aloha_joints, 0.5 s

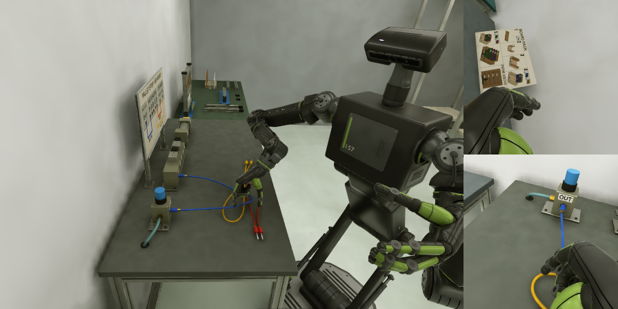R joints 38 59 -62 136 19 -79 113, 414 -179 918, 21 40 -89, 85 -52 -3, 50, tips 15 3 124, 15 91 125, 6 44 74, -10 40 66, -21 39 60. L joints 30 24 21 131 46 -77 103, 499 277 1261, 64 -76 13, -76 -60 25, 96, tips 15 12 123, 21 -106 124, 4 -106 125, -13 -107 122, -28 -104 102. Torso joints 453. Base. Camera 874 415 1540, -47 -73 -49, -85 52 4
[0.516, 0.419, 0.365, 2.284, 0.801, -1.352, 1.800, 1.00, 0.015, 0.012, 0.123, 0.021, -0.106, 0.124, 0.004, -0.106, 0.125, -0.013, -0.107, 0.122, -0.028, -0.104, 0.102, 0.662, 1.032, -1.087, 2.381, 0.328, -1.382, 1.968, 0.52, 0.015, 0.003, 0.124, 0.015, 0.091, 0.125, 0.006, 0.044, 0.074, -0.010, 0.040, 0.066, -0.021, 0.039, 0.060, 0.453, 0.000, 0.000, 0.000]

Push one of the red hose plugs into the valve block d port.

[0.516, 0.419, 0.364, 2.284, 0.799, -1.352, 1.800, 1.00, 0.015, 0.012, 0.123, 0.021, -0.106, 0.124, 0.004, -0.106, 0.125, -0.013, -0.107, 0.122, -0.028, -0.104, 0.102, 0.579, 1.047, -1.130, 2.417, 0.198, -1.302, 1.974, 0.52, 0.015, 0.002, 0.124, 0.015, 0.091, 0.125, 0.006, 0.044, 0.074, -0.010, 0.040, 0.066, -0.021, 0.039, 0.060, 0.453, 0.000, 0.000, 0.000]
